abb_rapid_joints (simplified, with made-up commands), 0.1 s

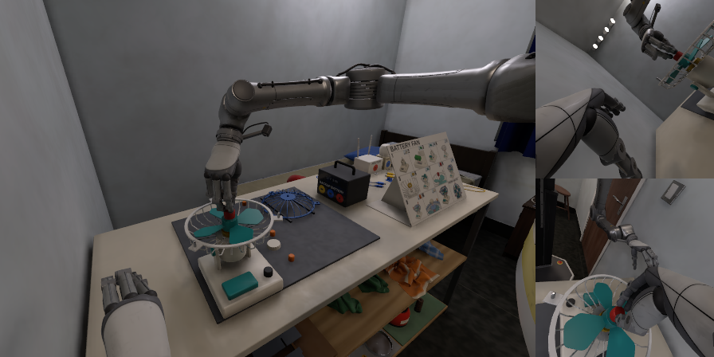R joints 80 40 -72 87 119 -67 -60, 623 -17 218, 1 0 -100, -44 90 0, 12, tips 16 36 134, 26 65 136, 7 65 135, -11 44 72. L joints -15 18 -15 125 -14 -18 14, 544 255 157, 81 -2 -59, -56 29 -78, 104, tips 9 10 133, 25 -112 135, 7 -113 135, -11 -113 131. Torso joints 760. Base. Camera 210 315 507, 60 -69 -39, -76 -65 -1
T_ROB_R: MoveAbsJ [80.3,39.5,-72.3,87.3,119.1,-66.7,-60.2], v10, fine, tool0;
T_ROB_R: g_MoveTo 12.5;
T_ROB_R: Set_thumb [16.2,36.3,133.9];
T_ROB_R: Set_index [26.2,65.3,135.6];
T_ROB_R: Set_middle [7.2,64.8,134.9];
T_ROB_R: Set_ring [-10.8,43.5,71.5];
T_ROB_L: MoveAbsJ [-14.7,18.4,-15.0,125.3,-13.5,-17.8,14.4], v10, fine, tool0;
T_ROB_L: g_MoveTo 103.7;
T_ROB_L: Set_thumb [8.8,9.9,133.1];
T_ROB_L: Set_index [24.9,-112.4,134.9];
T_ROB_L: Set_middle [6.5,-112.6,135.3];
T_ROB_L: Set_ring [-11.4,-113.2,131.3];
Set_torso [760.2];
Set_base [0.0,0.0,0.0];

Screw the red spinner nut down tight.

T_ROB_R: MoveAbsJ [82.0,30.9,-70.2,73.8,122.8,-87.2,-85.8], v600, fine, tool0;
T_ROB_R: g_MoveTo 12.8;
T_ROB_R: Set_thumb [16.2,35.5,134.3];
T_ROB_R: Set_index [25.2,65.3,135.6];
T_ROB_R: Set_middle [7.2,65.3,135.0];
T_ROB_R: Set_ring [-10.8,43.6,70.9];
T_ROB_L: MoveAbsJ [-14.8,18.3,-15.0,125.2,-13.5,-17.5,14.3], v10, fine, tool0;
T_ROB_L: Set_middle [6.5,-112.5,135.3];
Set_torso [761.1];
